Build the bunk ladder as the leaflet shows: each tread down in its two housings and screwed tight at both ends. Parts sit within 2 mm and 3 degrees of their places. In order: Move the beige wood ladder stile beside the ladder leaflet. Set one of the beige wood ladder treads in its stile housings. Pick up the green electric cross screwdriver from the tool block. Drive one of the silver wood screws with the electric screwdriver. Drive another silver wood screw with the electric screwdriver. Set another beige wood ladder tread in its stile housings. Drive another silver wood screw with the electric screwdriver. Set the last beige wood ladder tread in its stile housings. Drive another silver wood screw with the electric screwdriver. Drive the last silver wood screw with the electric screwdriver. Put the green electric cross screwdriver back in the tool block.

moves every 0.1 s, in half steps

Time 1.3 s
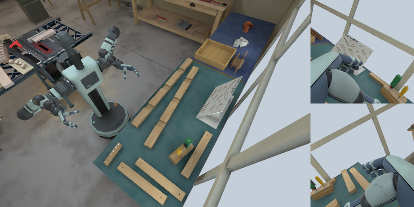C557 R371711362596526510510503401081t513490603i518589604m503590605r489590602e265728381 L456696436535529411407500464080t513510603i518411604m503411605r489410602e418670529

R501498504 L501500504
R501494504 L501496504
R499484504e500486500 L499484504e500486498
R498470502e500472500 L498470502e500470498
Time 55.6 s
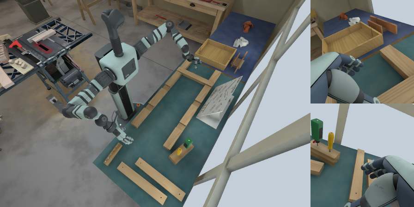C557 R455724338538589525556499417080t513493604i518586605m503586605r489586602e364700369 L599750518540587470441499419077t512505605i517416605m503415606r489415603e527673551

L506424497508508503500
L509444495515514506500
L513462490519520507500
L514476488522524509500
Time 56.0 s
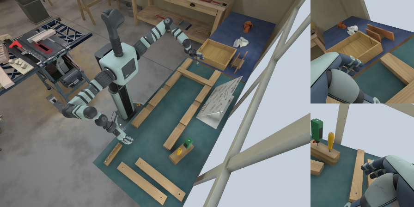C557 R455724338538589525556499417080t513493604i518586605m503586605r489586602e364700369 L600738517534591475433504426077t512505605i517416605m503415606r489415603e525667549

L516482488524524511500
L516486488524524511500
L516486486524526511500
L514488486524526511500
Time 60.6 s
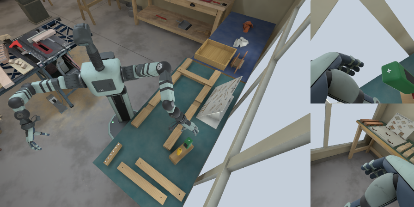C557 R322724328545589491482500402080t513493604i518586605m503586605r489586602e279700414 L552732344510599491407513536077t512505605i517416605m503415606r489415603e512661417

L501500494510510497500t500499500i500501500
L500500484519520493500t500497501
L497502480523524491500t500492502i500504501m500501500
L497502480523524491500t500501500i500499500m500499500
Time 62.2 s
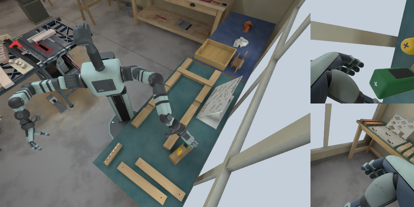C557 R322724328545589491482499402080t513493604i518586605m503586605r489586602e279700414 L553738333533591527438499579075t512505604i517417605m503417605r489415603e500665398

L501502504
L500520502498498500500
L500542502498496498500
L500558502
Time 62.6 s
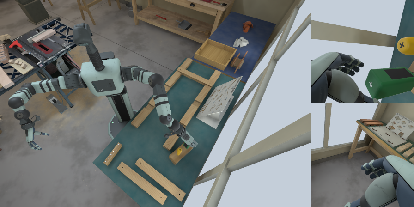C557 R322724328545589491482499402080t513493604i518586605m503586605r489586602e279700414 L553742333533591526437501578075t512505604i517416605m503417605r489415603e500667397

L500562502500498500500
L500556502
L500546502
L501538504
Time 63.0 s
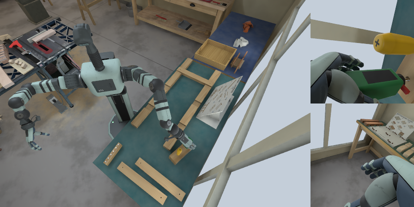C557 R322724328545589491482500402080t513493604i518586605m503586605r489586602e279700414 L553754332533591527436500577075t512505604i517416605m503417605r489415603e501674394

L501528504
L501514504
L500504502
hold
hold
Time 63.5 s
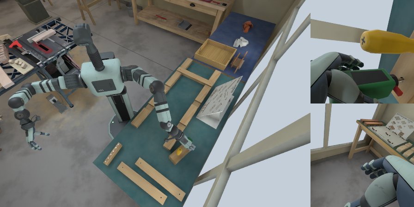C557 R322724328545589491482499402080t513493604i518586605m503586605r489586602e279700414 L553758333533591527436501577075t512505604i517416605m503417605r489415603e501676393

Lt500493500i500505500m500506500r500495500
Lt500480500i500514501m500515500
Lt500468500i501518501m500515500
Lt501465497i502518500m500513500
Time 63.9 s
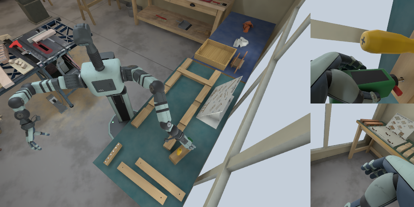C557 R322724328545589491482499402080t513493604i518586605m503586605r489586602e279700414 L553758333533591527436500577039t512483605i518431606m503431605r489410603e501676393

Lt503467493i501518498
Lt504463487i501518497m501508500
Lt503463487m501512499
Lt502464487i500518497m501513499r501499499
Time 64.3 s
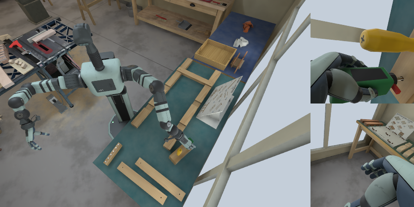C557 R322724328545589491482499402080t513493604i518586605m503586605r489586602e279700414 L553758333533590527436500577036t512480606i521432606m504431606r489410603e501676393

hold
Lt502464486r501499499
Lm499513498
hold
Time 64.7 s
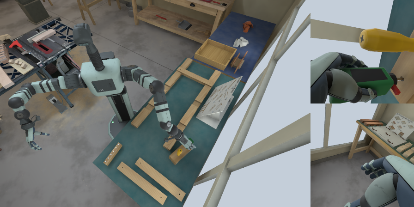C557 R322724328545589491482499402080t513493604i518586605m503586605r489586602e279700414 L553758333533590527436501577036t510480606i521432606m504431607r490409601e501676393

L500496502
L500474502
L502446502
L500426502
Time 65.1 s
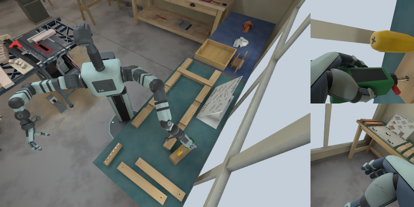C557 R322724328545589491482500402080t513493604i518586605m503586605r489586602e279700414 L553752332533591527436500577036t510480606i522432606m504430607r490409601e501673394

L496422503
L496414503
L498406502e492466515
L496398503500502500500
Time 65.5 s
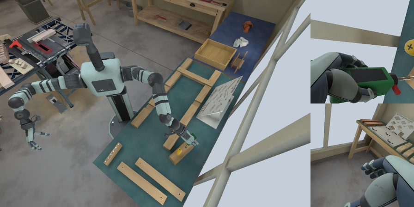C557 R322724328545589491482499402080t513493604i518586605m503586605r489586602e279700414 L552734332533591526437501577036t509480606i522432606m504430607r490409601e499664398

L488402504500506500500
L460428506500516500500
L429462510500528500500
L413486515500536500500
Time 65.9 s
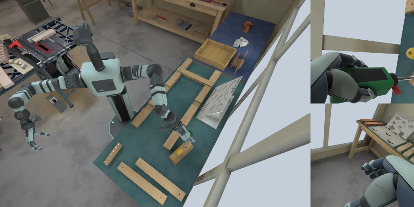C557 R322724328545589491482500402080t513493604i518586605m503586605r489586602e279700414 L542722333536591521449501586036t509480606i522432606m504430607r490409601e498654405

L409492513500538500500
L407496511500538500500
L409496511498538500500
L409496511498538502500
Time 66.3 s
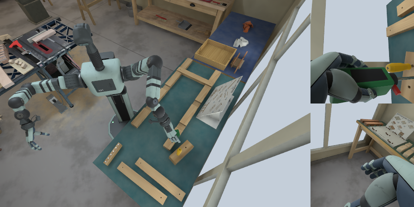C557 R322724328545589491482500402080t513493604i518586605m503586605r489586602e279700414 L523722335541591509475502597036t509480606i522432606m504430607r490409601e499648415

L407494513500538502500
L407494513500538502500e503492524
L407494513500538500500
L409496511500538500500
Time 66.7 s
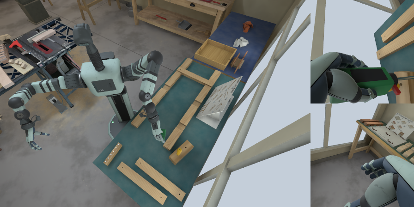C557 R322724328545589491482500402080t513493604i518586605m503586605r489586602e279700414 L503721336542591497503502600036t509480606i522432606m504430607r490409601e499645421

L411496511500538502500
L409498513498540502500
L409498513498540502500
L409500513500538500500
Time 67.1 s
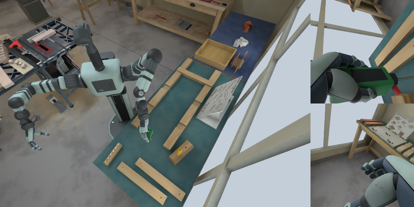C557 R322724328545589491482499402080t513493604i518586605m503586605r489586602e279700414 L484721338539591485531502595036t509480606i522432606m504430607r490409601e498643424

L411500511500538500500
L411502511498538502500
L411502513498538502500e498504486
L409504513500540500500e495504480
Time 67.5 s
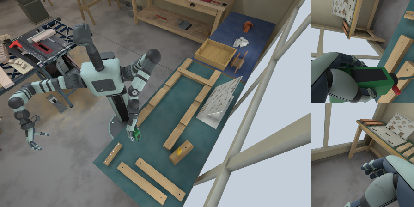C557 R322724328545589491482499402080t513493604i518586605m503586605r489586602e279700414 L464722339533591474556503583036t509480606i522432606m504430607r490409601e497642422

L411504513500538500500
L411502511498538502500
L409502511498540502500
L411502513500540502500
